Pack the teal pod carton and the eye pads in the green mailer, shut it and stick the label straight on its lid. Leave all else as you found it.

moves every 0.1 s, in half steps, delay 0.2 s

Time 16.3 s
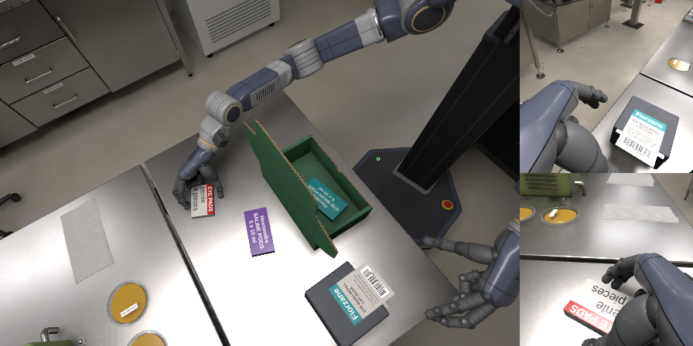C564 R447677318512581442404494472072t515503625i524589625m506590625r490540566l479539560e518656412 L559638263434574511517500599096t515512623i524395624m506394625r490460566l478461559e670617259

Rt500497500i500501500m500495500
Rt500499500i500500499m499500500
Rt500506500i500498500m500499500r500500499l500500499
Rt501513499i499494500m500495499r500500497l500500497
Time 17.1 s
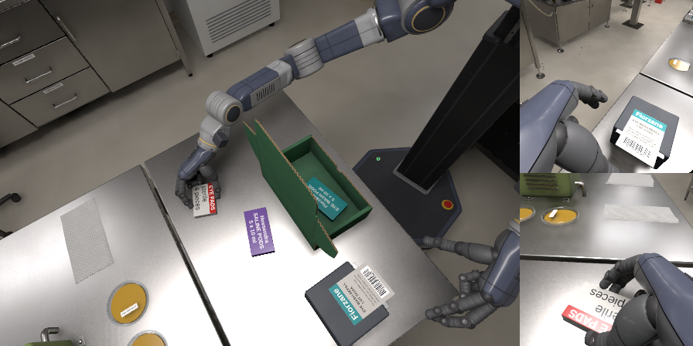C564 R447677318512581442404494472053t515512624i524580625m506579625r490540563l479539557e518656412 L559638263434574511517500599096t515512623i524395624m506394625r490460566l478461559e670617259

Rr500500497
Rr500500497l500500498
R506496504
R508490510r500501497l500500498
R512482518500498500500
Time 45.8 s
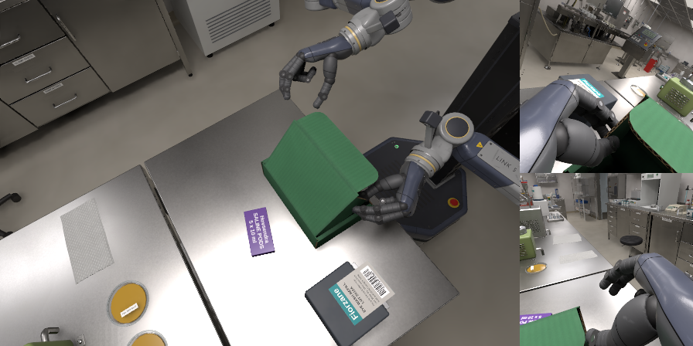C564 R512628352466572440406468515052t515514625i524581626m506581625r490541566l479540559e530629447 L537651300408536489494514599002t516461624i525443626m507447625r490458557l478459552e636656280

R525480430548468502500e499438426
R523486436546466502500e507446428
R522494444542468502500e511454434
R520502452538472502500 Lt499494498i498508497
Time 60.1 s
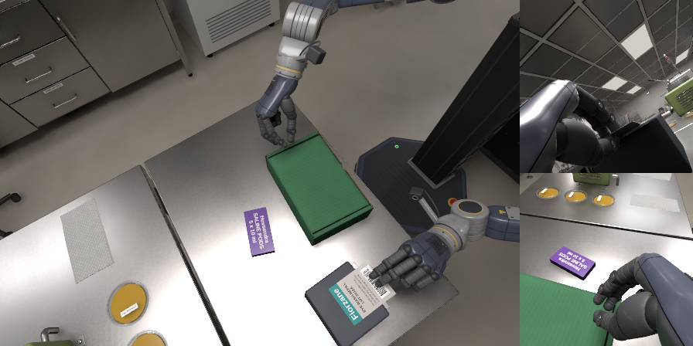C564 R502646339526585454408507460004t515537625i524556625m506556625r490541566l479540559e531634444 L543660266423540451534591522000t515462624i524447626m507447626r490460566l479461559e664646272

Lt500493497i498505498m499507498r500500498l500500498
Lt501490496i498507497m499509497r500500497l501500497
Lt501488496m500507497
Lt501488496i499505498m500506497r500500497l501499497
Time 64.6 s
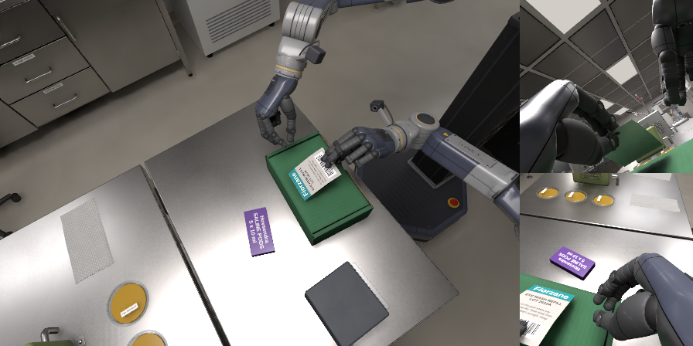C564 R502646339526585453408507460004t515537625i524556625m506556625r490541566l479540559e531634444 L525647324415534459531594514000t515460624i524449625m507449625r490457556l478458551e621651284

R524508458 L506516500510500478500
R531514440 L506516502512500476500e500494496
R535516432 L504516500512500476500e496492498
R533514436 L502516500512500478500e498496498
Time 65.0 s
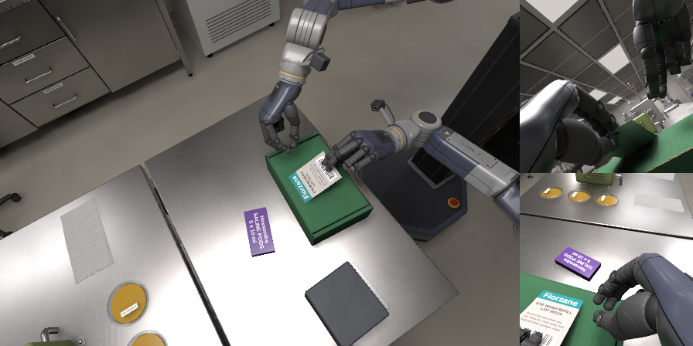C564 R503647336526585453408507460004t515537625i524556625m506556625r490541566l479540559e530634440 L525652325419543460539590517000t515460624i524449625m507449625r490457556l478458551e622653284

R528510452500500500500 L502512502508500482500e498496498
R518506470 L502506502506502488500
R510502488
L502500502500500498500
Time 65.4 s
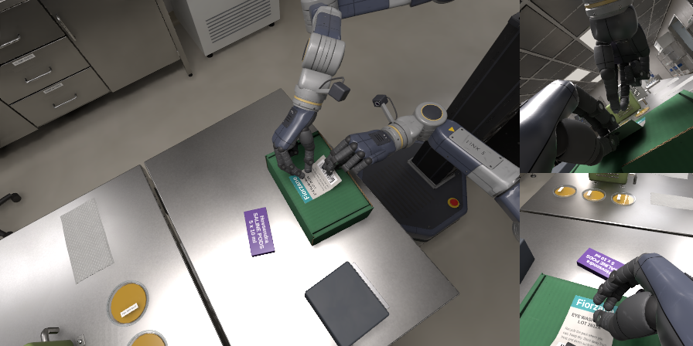C564 R511651321527585454409507460004t515537625i524556625m506556625r490541566l479540559e530634429 L526657325429561465555580525000t515460624i524449625m507449625r490457556l478458551e621652284

R502498502
L502498502
hold
hold
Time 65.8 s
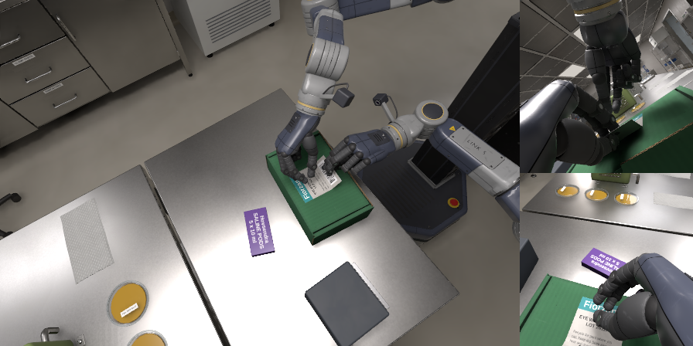C564 R512651319526585454409507460004t515537625i524556625m506556625r490541566l479540559e530634428 L526657325430563466558578526000t515460624i524449625m507449625r490457556l478458551e621651284

Lt500492497i499503499m499504498
L502496500t500497499i500501499m500501499
Lt500501500i500499500m500499500
R502504502 L500494500t500502500i500498500m500498500
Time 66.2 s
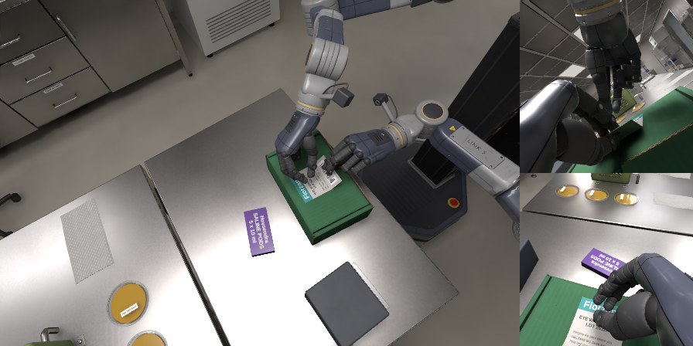C564 R512651319526585454409507460004t515537625i524556625m506556625r490541566l479540559e530634428 L526657325430563466558578526000t515460624i524449625m507449626r490457556l478458551e621651284

R502512502 L498492500t500501500i500499500m500499500
R502522502e502510504 L498492498t500502500i500498500m500498500
R504528502e502512506 L498494498t500504500i500496500m500496500
R504528502e502512504 L498494498t500511500i500490500m500489500r500502504l500502504
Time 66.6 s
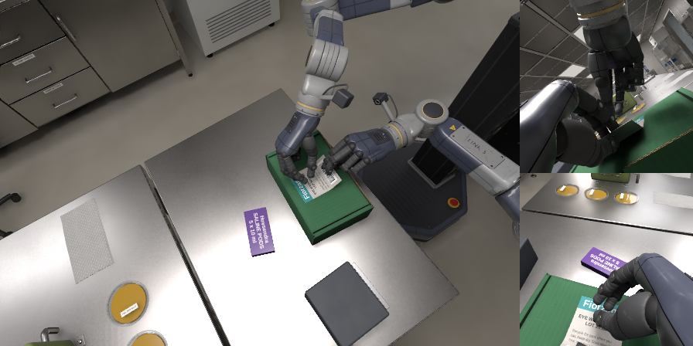C564 R512652319526585454409507460004t515537625i524556625m506556625r490541566l479540559e530634428 L526656325430563466558578526000t515462624i524447625m507447625r490457556l478458551e621651284

R502522502 L500494500t500512500l500501503
R502514502 Lt500511500r500502507l501502506
R502512502 L502498500m499498500
Lt499503500r500500502l500500503
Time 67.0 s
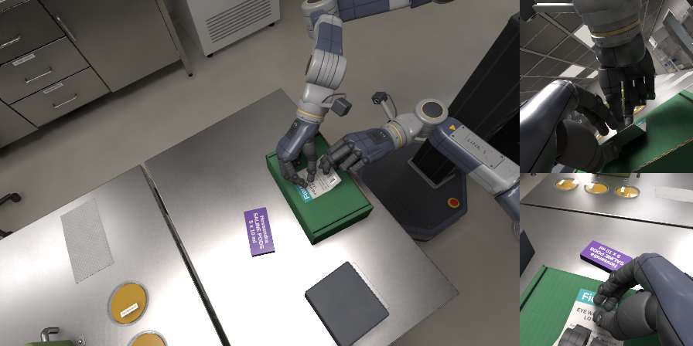C564 R512658319526585454409507460003t515537625i524556625m506556625r490541566l479540559e530637429 L525655324430563466558578526017t515470624i524439625m507439625r490458559l478460553e621650284

Lr500500502l500500502
Rm499502502 Lt499500500r500500502l500500502
R504510502 Lt499498500
Lt499497500r500500502
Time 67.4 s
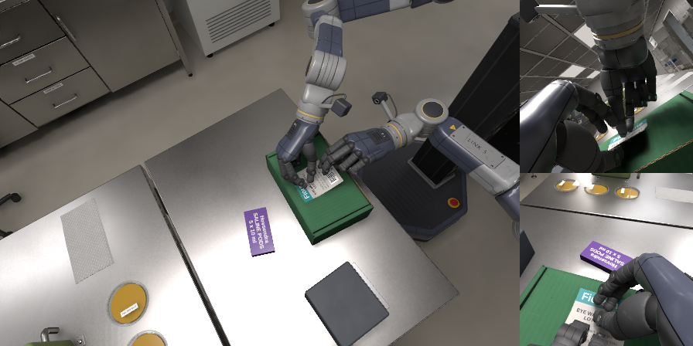C564 R512658319526584453409506460003t515537625i524556625m507555624r490541566l479540559e530637429 L525655324430563466558578526025t516476624i524437625m506437625r490459563l478460557e621650284

Rm500503503 Ll501500501
Lt499497500r500501501
L502498502
L504498502t499498500
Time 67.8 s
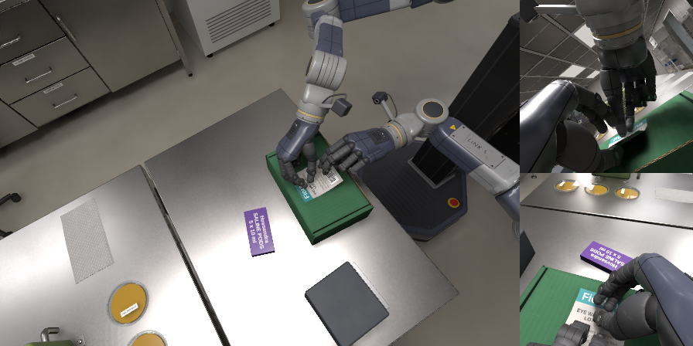C564 R512658319526584453408506460003t515537625i524556625m506555624r490541566l479540559e530637429 L525655324430563466558578526022t515474624i524437625m506437625r490459565l478461559e621650284

Rm500504503 L506498504
L510498504t499499500
Rm500505503 L514496506
L514496508
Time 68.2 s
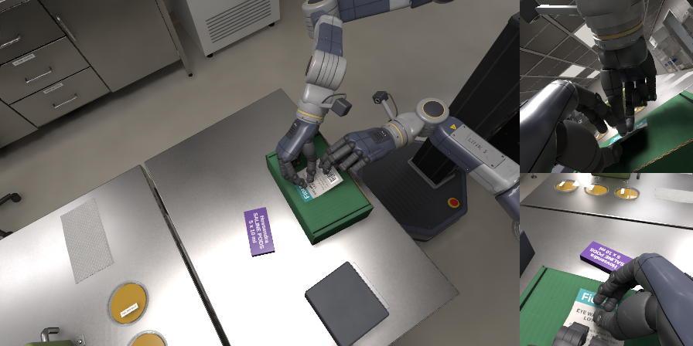C564 R512658319526584453408506460003t515537625i524556625m506555624r490541566l479540559e530637429 L526655325430563466558578526020t515471624i524437625m506437625r490460566l479461560e621651284

Rm500509505 L512498508
Rm500511505 L514496508
R502498500500500500500 L500498500
Rm501514506
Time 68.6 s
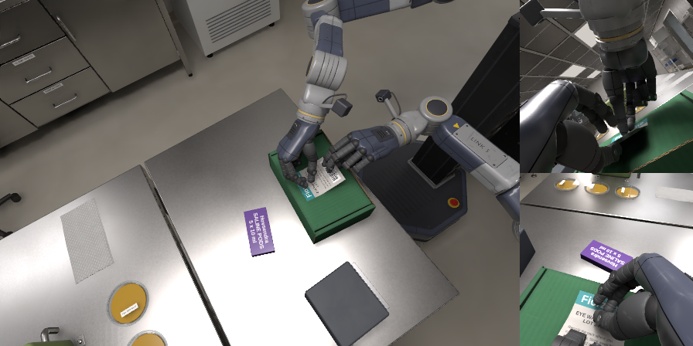C564 R512658319526584453409506460001t515537625i524556625m506551623r490541566l479540559e530637429 L527655325430563465558578526019t515471625i524437625m506437625r490460566l479461560e621651284

R500502500m501512505 Lt500499500
Lt501499500
hold
hold
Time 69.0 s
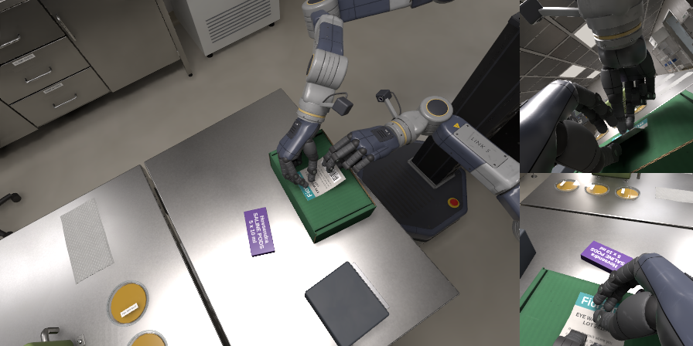C564 R512658319526584453409506460004t515537625i524556625m506557626r490541566l479540559e530637429 L527655326430563466558578526019t514471624i524437625m506437625r490460566l479461560e621651284

R500504500 Li500499500
R500500500m501508503 L500498500t500502500i500497500m500498500
R502496500
R502494500 Lt500504500i500496500m500496500
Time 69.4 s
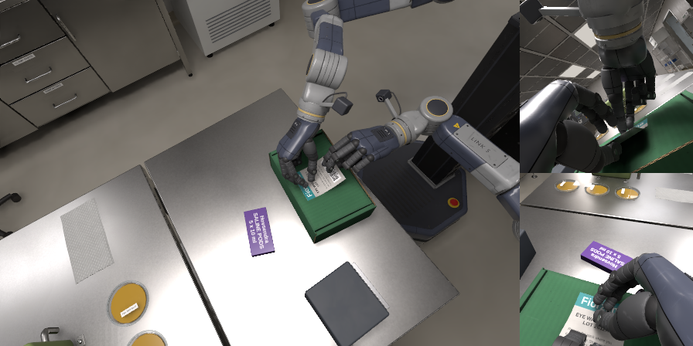C564 R512657319526584453409506460004t515537625i524556625m506558626r490541566l479540559e530637429 L527655326430563466558578526019t515470624i524436625m506437625r490460566l479461560e621651284

R502494500m500503501
R502494500m500500499 L504498502t500503500i500497500m500497500
Rm499494497 L506498504t500502500
Rm499493497 L508498504
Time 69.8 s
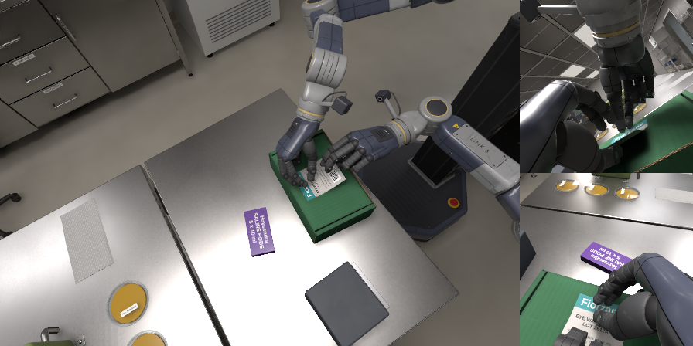C564 R512657319526584453409506460008t515537625i524556625m507564629r490541566l479540559e530637429 L527655325430563466558578526026t515474624i524432625m506433625r490460566l479461560e621651284

L508498504
Rm500497499 L508500502
L506500502
hold
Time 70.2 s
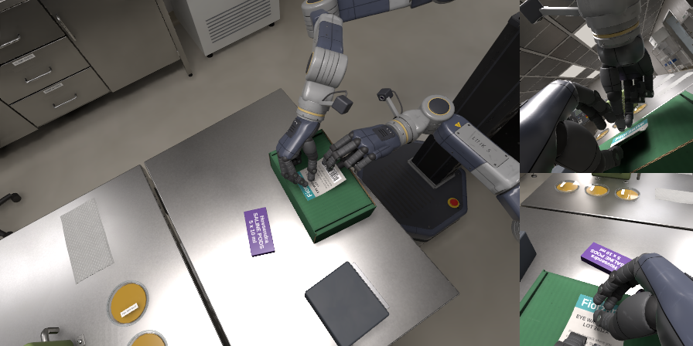C564 R512656319526584453409506460004t515537625i524556625m506557626r490541566l479540559e530636429 L528654326430563466558578526029t515475624i524431625m506431625r490460566l479461560e621652284

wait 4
L502500502
hold
hold
hold
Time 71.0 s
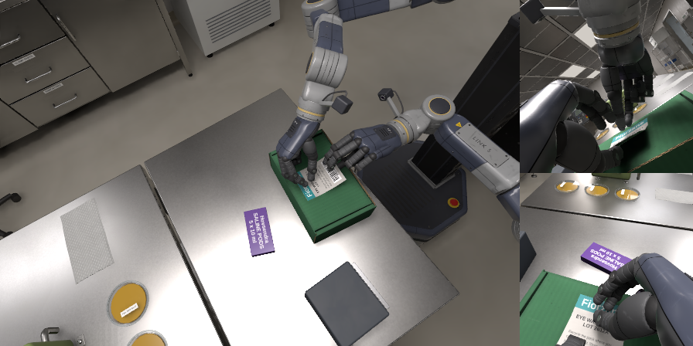C564 R512656319526584453409506460004t515537625i524556625m506557625r490541566l479540559e530636429 L529655326430563466558578526029t515475624i524431625m506431625r490460566l479461560e622652284

L504498502
R502496500t500499500i500501500 L510496504
R504494502 L518494508
R506492502t500496500i500504500m500503500 L526490508
R508488504500500502500t500497500 L538480500e512494490
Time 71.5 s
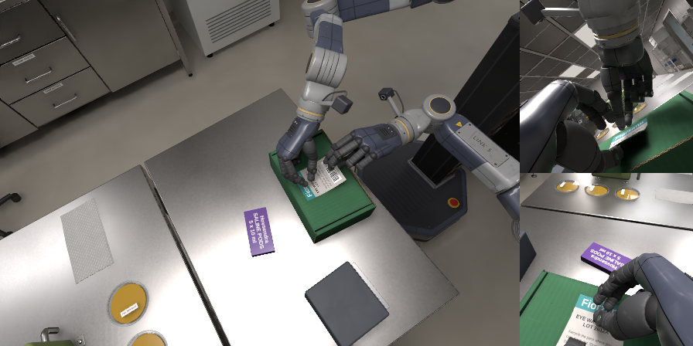C564 R512656319526584453409506460004t515537625i524556625m506557625r490541566l479540559e530636429 L529655327430563466558578526029t515475624i524431625m506431625r490460566l479461560e622652284

R514486506498500504500t500497500i500504500m500504500 L548468492e520488482
R524492510496500508500t500498500m500503500 L554458486e528486478
R532498514494502514500t500497500i500503500m500503500 L554456482e532486478
R538502518492502518500 L540466486e524488484
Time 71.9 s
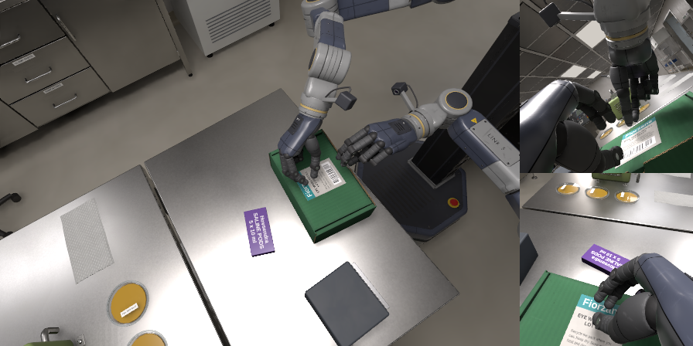C564 R513654320525584453408505460011t515534625i524560625m506560625r490541566l479540559e530636430 L537650327430563466558578526029t515475624i524431625m506431625r490460566l479461560e624651282

R540508518492502520500t500498500i500502500m500502500 L526480492e514490490
R532512514494502518500 L512490498e506496496
R524516510496500512500
R514520506498500506500
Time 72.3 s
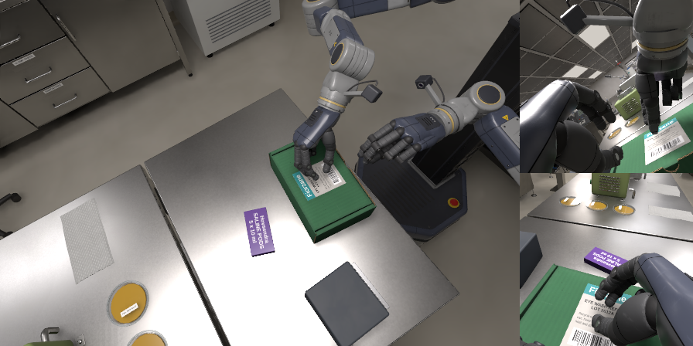C564 R520655323513584448408491461016t515531625i524563625m506563625r490541566l479540559e531639435 L546643323430563466558578526029t515475624i524431625m506431625r490460566l479461560e630649278

R506524502
R504518500e502506504
R502514502t500499500
hold
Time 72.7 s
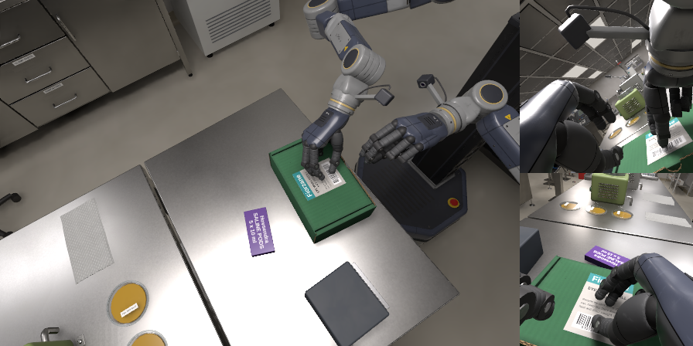C564 R523659324508584446409484462017t515531624i524563625m506563625r490541566l479540559e532644437 L546643323430563466558578526029t515475624i524431625m506431625r490460566l479461560e630649278

Rt499497500i500501500
R500508500
R500500500t499492501i500504500m499504501
R496492498502500498500t498491501i500504500m499506501
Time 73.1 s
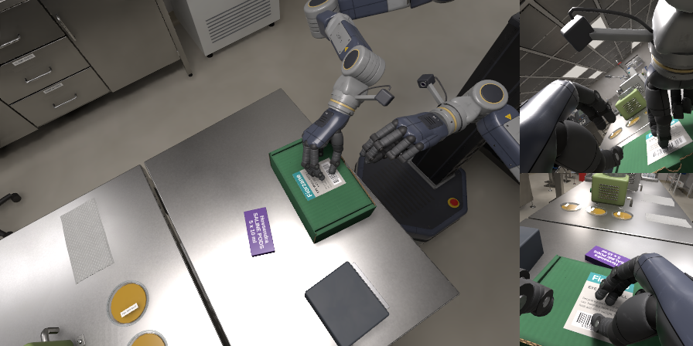C564 R524659324508583445409484462017t516532624i524563625m507564625r490541566l479540559e532643437 L546643323430563466558578526029t515475624i524431625m506431625r490460566l479461560e630649278

R492484496502500496500t498491500i500504500m499507501
R486486494502500492500t499489500i500508500m500509500
R480496490504500492500t500495500m500506500
R484508492502500494500t501498500
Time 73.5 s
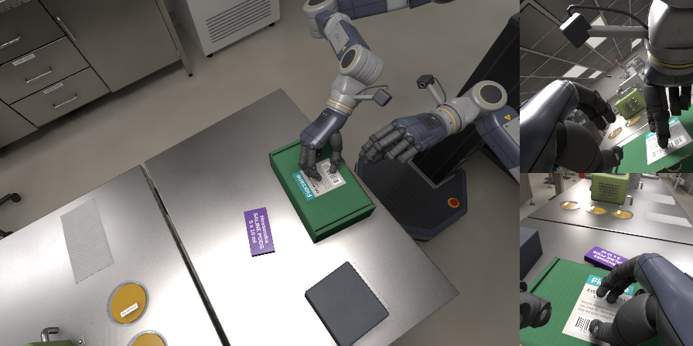C564 R522658324509584447409486462029t514524625i524567625m506569626r490541566l479540559e532642436 L546643323430563466558578526029t515475624i524431625m506431625r490460566l479461560e630649278

R494516498
R500516502
R502514502502500500500e500500502
R502514502
